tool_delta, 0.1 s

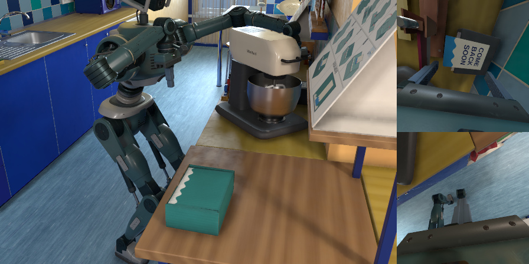R -98 475 1431, 9 99 -4, -47 1 -88, 0. L 443 536 1738, 21 98 -5, 95 -22 -22, 109. Base. Camera 658, 0 42 91, 100 -1 0

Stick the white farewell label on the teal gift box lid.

L500501509501500500500 B500500500
